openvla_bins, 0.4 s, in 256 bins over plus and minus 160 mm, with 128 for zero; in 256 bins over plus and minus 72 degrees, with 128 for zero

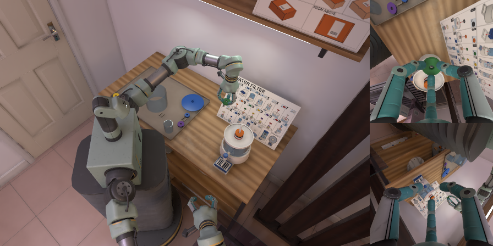R 67 320 964, -7 -24 97, -7 -97 -24, 40, tips 0 -28 147, 24 14 147, -24 14 147. L 225 -126 1282, 1 59 81, 50 -70 50, 28, tips 0 21 147, 18 -11 147, -20 -12 147. Base. Camera 1268, -2 -59 -81

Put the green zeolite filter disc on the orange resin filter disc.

128 129 128 128 128 128 72 128 128 128 128 128 128 128 128 128 142 132 119 128 128 128 23 128 128 128 128 128 128 128 128 128 128 128 128
